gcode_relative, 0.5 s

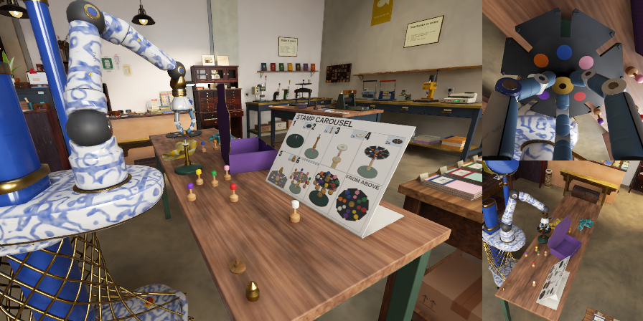R 309 307 1014, 0 0 -100, 55 -83 0, 21, tips 0 -18 146, 16 10 146, -17 10 146. Base. Camera 350 -720 1191, 20 93 -32, 98 -22 -4

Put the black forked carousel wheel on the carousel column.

G91 G1 X-0.2 Y1.0 Z-5.8 A0.2 B0.4 C0.0 S6.2
